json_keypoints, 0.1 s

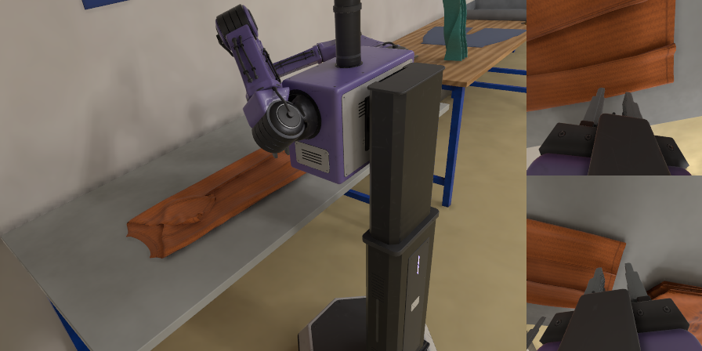R 558 -159 906, 0 -1 -100, 40 -92 1, 39. L 370 -34 904, 0 1 -100, -43 -90 -1, 35. Base. Camera -564 836 1557, 67 -55 -50, -69 -71 -13
{"right": {"points": [558.0, -157.9, 1025.6, 546.5, -131.4, 905.4, 570.0, -185.6, 905.8]}, "left": {"points": [369.9, -34.6, 1023.8, 358.2, -58.8, 903.7, 381.8, -9.1, 903.9]}, "base": [0.0, 0.0, 0.000]}

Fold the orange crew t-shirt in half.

{"right": {"points": [558.8, -157.6, 1023.6, 548.0, -130.7, 903.5, 570.0, -185.5, 903.8]}, "left": {"points": [369.4, -43.0, 1022.8, 357.9, -68.6, 902.9, 379.9, -18.2, 902.6]}, "base": [-0.2, 0.0, 0.000]}
